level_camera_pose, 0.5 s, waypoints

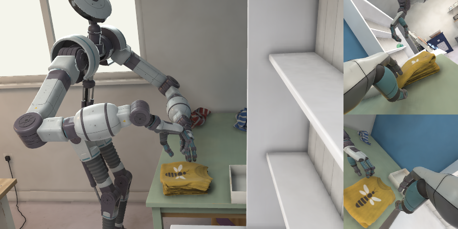R -25 675 1356, 14 99 1, 94 -14 31, 30, tips 21 33 153, 30 84 155, 6 83 155. L 34 846 1592, 12 79 -60, -17 61 77, 52, tips 21 -22 153, 30 -94 155, 6 -95 154. Base. Camera 1685, -2 35 94, 100 7 0
R494669589514599501594486531030t500500500i500500500m500500500 L508711648512579440483561577052t500500500i500500500m500500500 B500500500

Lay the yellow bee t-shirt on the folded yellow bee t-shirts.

L509714644512579440483561577052
